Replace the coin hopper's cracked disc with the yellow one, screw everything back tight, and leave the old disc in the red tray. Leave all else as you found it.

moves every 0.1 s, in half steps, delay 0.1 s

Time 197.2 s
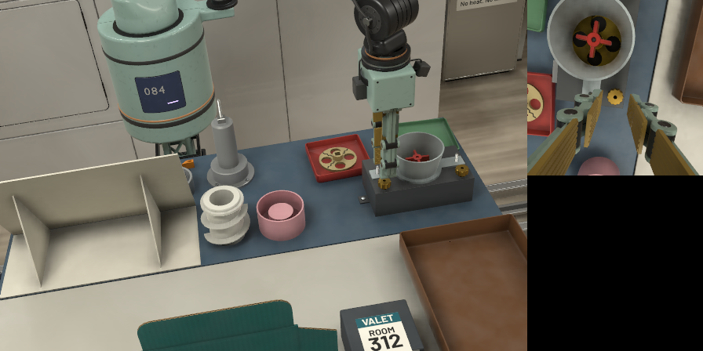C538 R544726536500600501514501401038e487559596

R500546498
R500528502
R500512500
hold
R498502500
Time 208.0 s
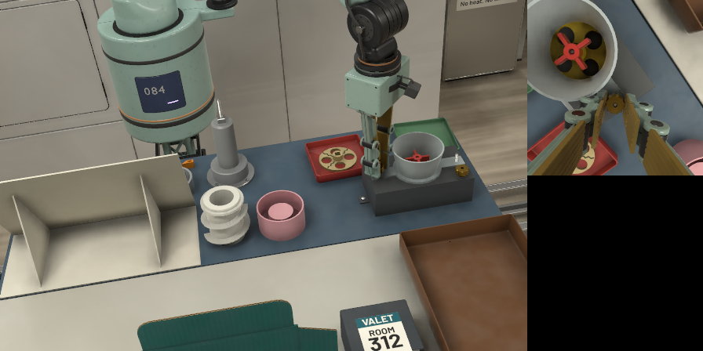C538 R541732546500600500439500420025e489557600

R500500500500500500500
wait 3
R500500498500488500510
R502500498500472500505
R502500498500448500500
R500500500500428500500
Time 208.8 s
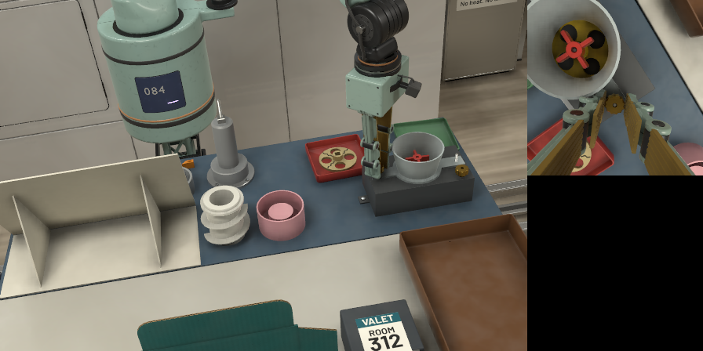C538 R542732546500600500450500413036e489557600

R500500500500416498500
R500500500500414498500
R500500500500416500500
R500500500500416500500
R500500500500416500500
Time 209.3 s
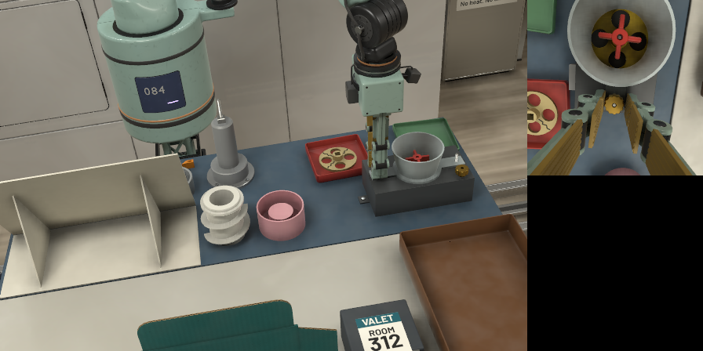C538 R542732546500600500522500403030e489557600

R498500500500416500500
R500500500498416500500
R500500500500436500486
R500500502500480500500
R500500500500526500500
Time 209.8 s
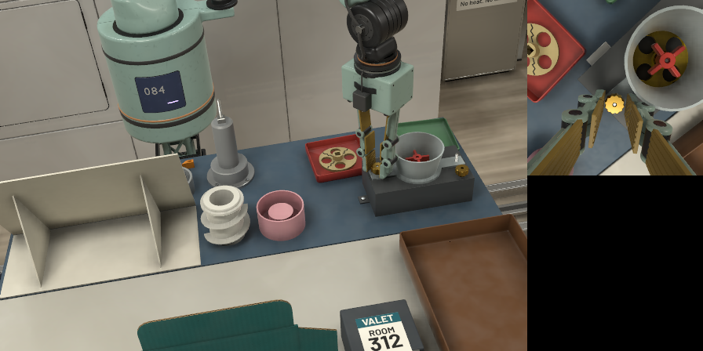C538 R542732546500600500578500437029e489557600

R500500500500560500500
R500500500500578500500
R502500500500584500500
R502500500500584500500
R502500500500584500500
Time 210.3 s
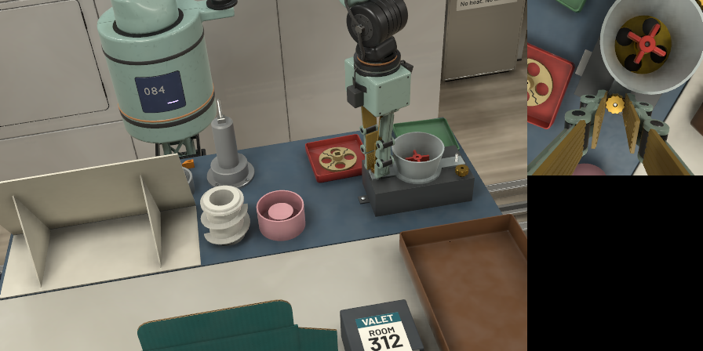C538 R541732546499600500530500404025e489557600

R502500500500586498500
R502500498500584498500
R502500498500584498500
R502500498500582500510
R502500498500548500506
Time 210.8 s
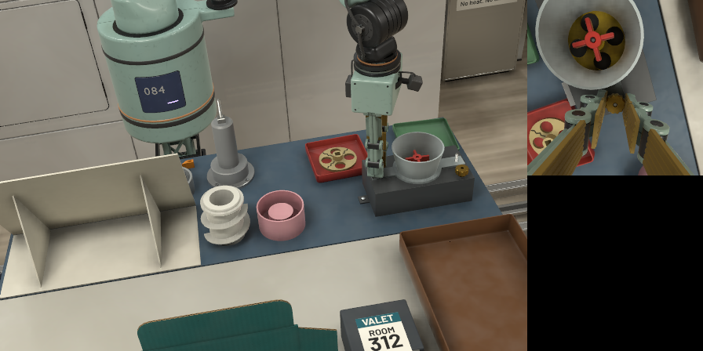C538 R541732546500600500455500411025e489557600

R502500498500502500500
R500500500500460500500
R500500500500432498500
R500500500500418498500
R498500500500414500500
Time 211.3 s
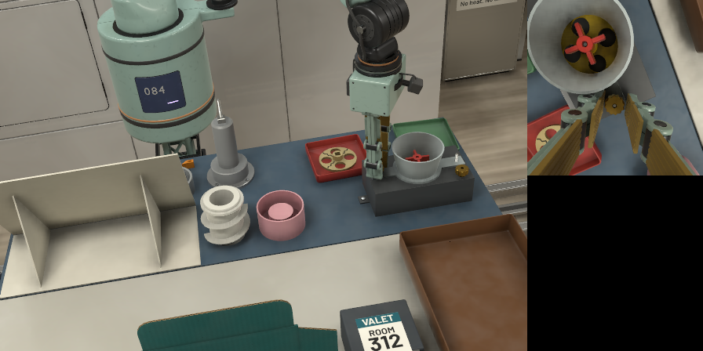C538 R542732546500600500474500404031e489557600

R500500500500414500500
R500500500500416500500
R500500500500416500500
R500500500500416500500
R500500500500416500500
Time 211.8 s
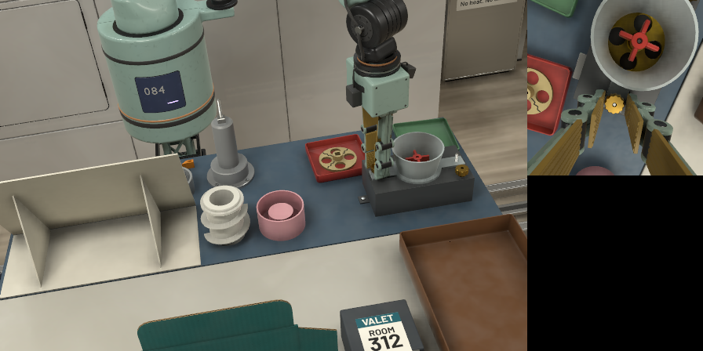C538 R542732546500600500548500412031e489557600

R500500500500430500486
R500500500500470500500
R500500500500516500500
R500500500498554500500
R500500500498576500500
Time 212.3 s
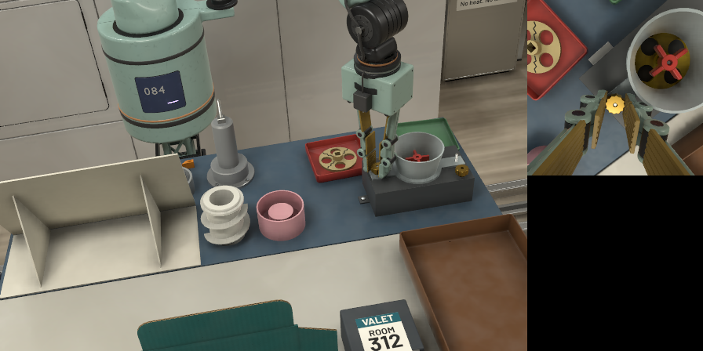C538 R541732546500600500570500429025e489557600

R502500500500584500500
R502500500500586498490
R502500500500584498500
R502500498500584500500
R502500498500584500500
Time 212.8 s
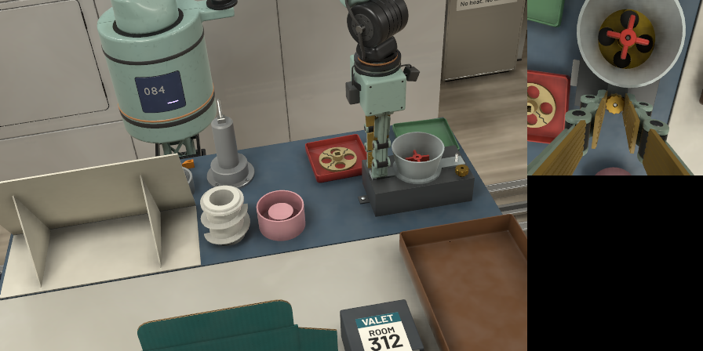C538 R541732546500600500502500400025e489557600

R502500498500584498500
R502500498500584498510
R502500498500556498506
R502500498500512500500
R500500500500466500500
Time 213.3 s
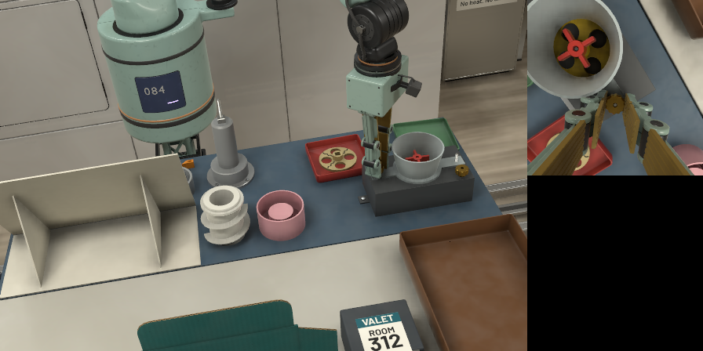C538 R542732546500600500443500418034e489557600

R500500500500436500500
R498500500500420500500
R500500500500416500500
R500500500500414500500
R500500500500414500500
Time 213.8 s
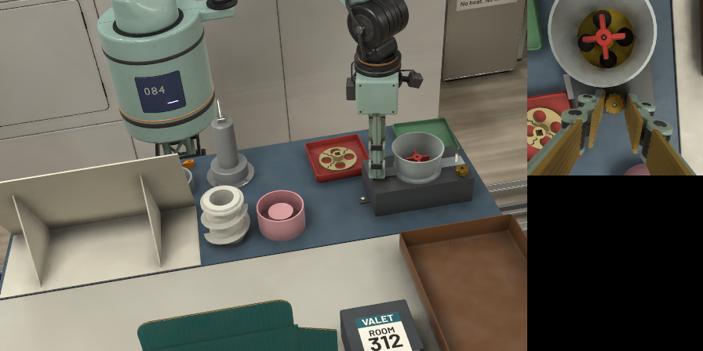C538 R542732546500600500501500400031e489557600

R500500500500416500500
R500500500500416500500
R500500500500416500500
R500500500500424500486
R500500500500462500500
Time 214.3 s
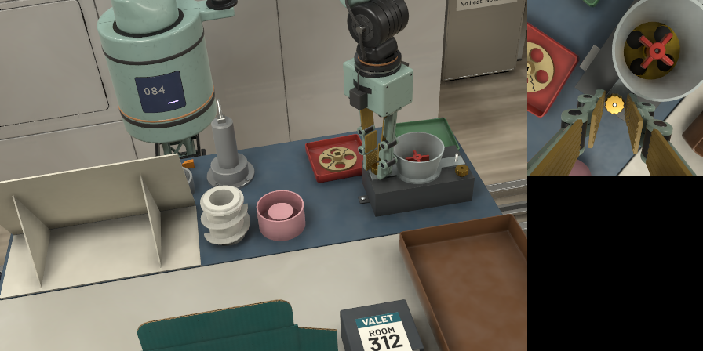C538 R542732546500600500570500429031e489557600

R500500500500506500500
R500500500500548500500
R500500500500572500500
R500500500500582500500
R500500500500584500500
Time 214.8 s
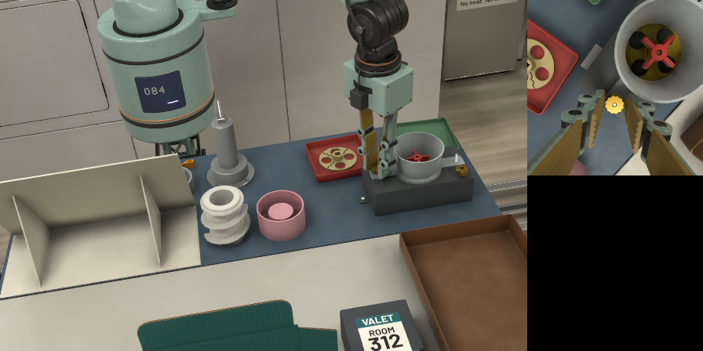C538 R541732546500600500549500413026e489557600

R502500500500584500500
R502500500500586500500
R502500500500584500500
R502500498500584500500
R502500498500584498500
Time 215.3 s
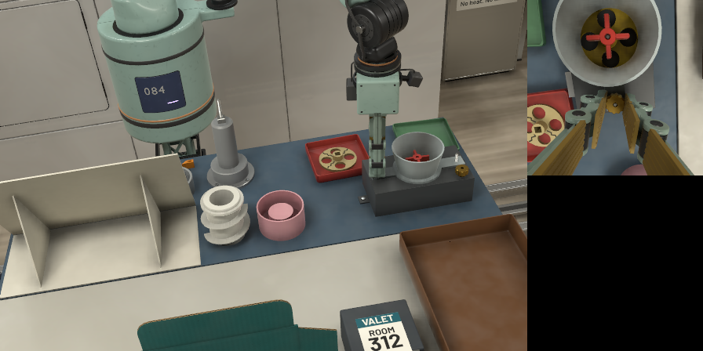C538 R541732546500600500475500403025e489557600

R502500498500570498500
R502500498500536500500
R502500498500510500500
hold
hold
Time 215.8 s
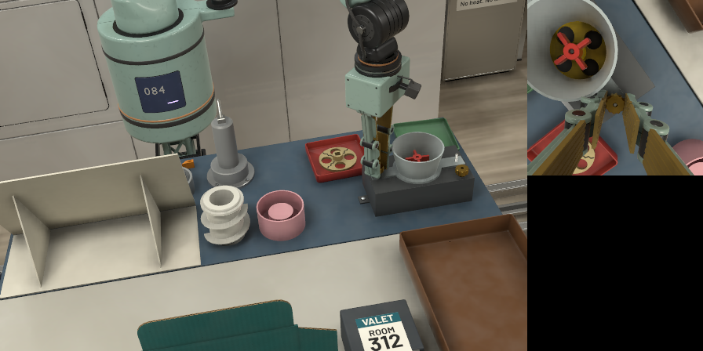C538 R541732546500600500440500420025e489557600

R502500498500488500510
R502500498500472500506
R502500498500448500500
R500500500500428500500
R500500500498416498500
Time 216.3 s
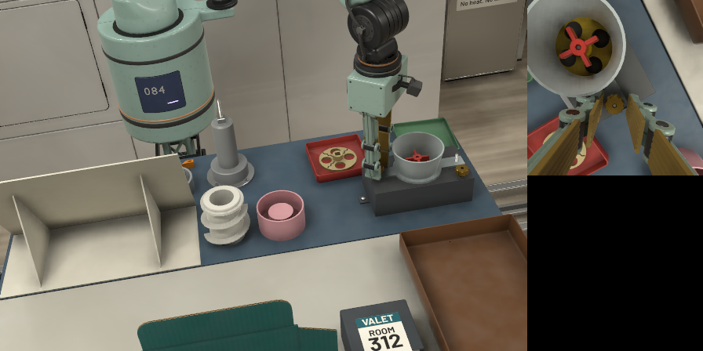C538 R542732546500600500462500407031e489557600

R500500500500414498500
R500498500500416500500
R500500500500416500500
R500500502500416500500
R498500500500416500500
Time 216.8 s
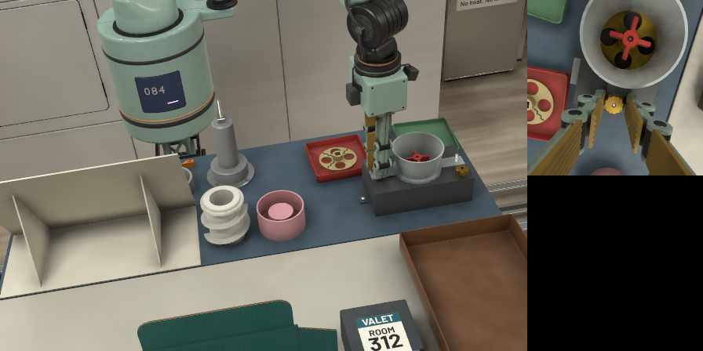C538 R542732546500600500537500407031e489557600

R500500500500416500500
R500500500500436500486
R500500500500478500500
R500500500500524500500
R500500500500560500500
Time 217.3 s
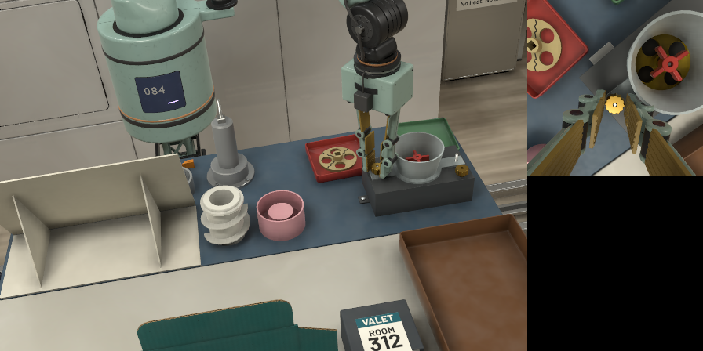C538 R541732546500600500575500434025e489557600

R500500500500580500500
R500500500500586500500
R500500500500584500500
R500500500500584500500
R502500498500584500500
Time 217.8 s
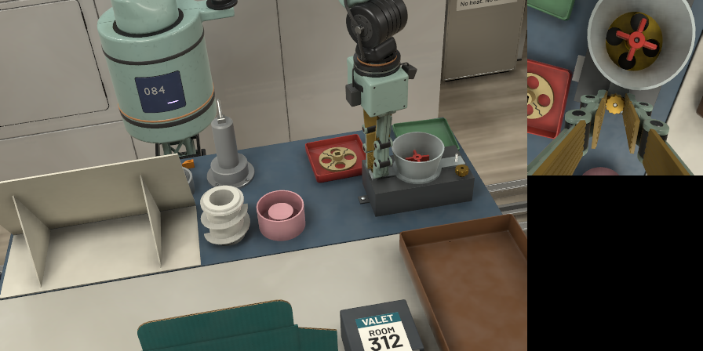C538 R541732546500600500515500401025e489557600

R502500498500584500500
R502500498500584500500
R502500498500582500510
R502500498500548500506
R500500498500502500500
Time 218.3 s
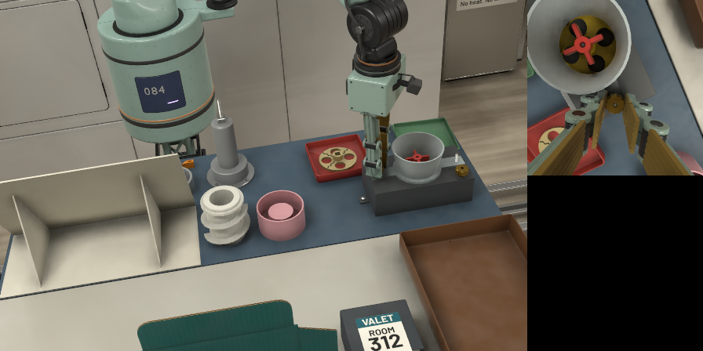C538 R541732546500600500444500417025e489557600

R500500498500460500500
R500500500500432500500
R500500500500418500500
R500500500500414500500
R500500500500414500500
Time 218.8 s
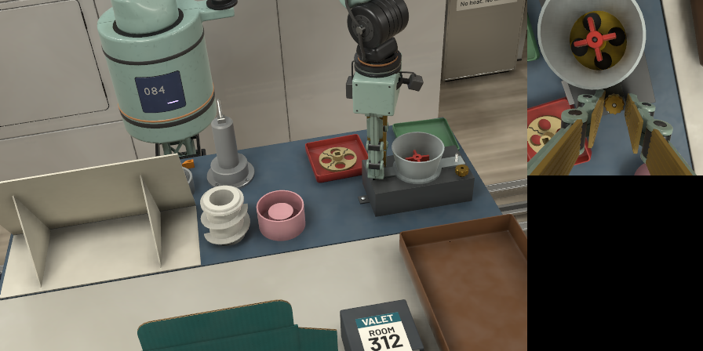C538 R541732546500600500489500401031e489557600

R500500500500416498500
R500500500500416498500
R500500500500416500500
R500500502500416500500
R500500500500428500486
